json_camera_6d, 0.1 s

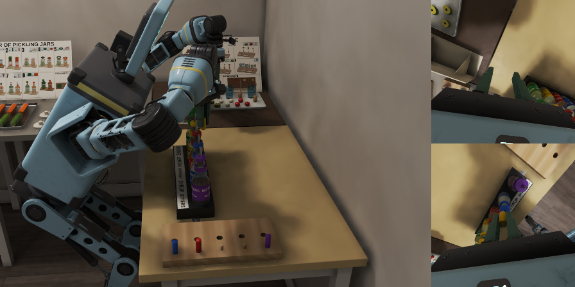R -39 -68 1394, -2 89 45, -62 35 -70, 15. L -4 -287 1865, -1 89 45, 33 43 -84, 42. Base. Camera 861, 1 -89 -46
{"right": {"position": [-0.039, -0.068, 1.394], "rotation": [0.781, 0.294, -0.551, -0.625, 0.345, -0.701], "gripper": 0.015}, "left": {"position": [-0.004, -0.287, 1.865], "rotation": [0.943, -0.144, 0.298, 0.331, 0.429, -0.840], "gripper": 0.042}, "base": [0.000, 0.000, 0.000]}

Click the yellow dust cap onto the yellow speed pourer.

{"right": {"position": [-0.049, -0.094, 1.440], "rotation": [0.781, 0.298, -0.549, -0.625, 0.349, -0.699], "gripper": 0.000}, "left": {"position": [-0.004, -0.286, 1.864], "rotation": [0.943, -0.144, 0.298, 0.331, 0.429, -0.840], "gripper": 0.042}, "base": [0.000, 0.000, 0.000]}
